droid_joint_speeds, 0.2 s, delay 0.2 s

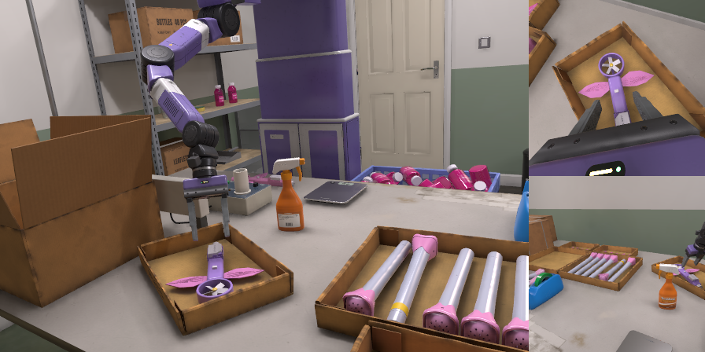R joints 1 72 -119 66 -123 35 51, 887 363 107, 37 30 -88, 64 -77 1, 68. Torso joints 593. Camera 1627 1078 525, -78 -56 -27, -56 82 -10

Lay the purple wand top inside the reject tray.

[0.08, 0.08, 0.02, 0.18, -0.03, 0.08, 0.06, 0.38, 0.000]
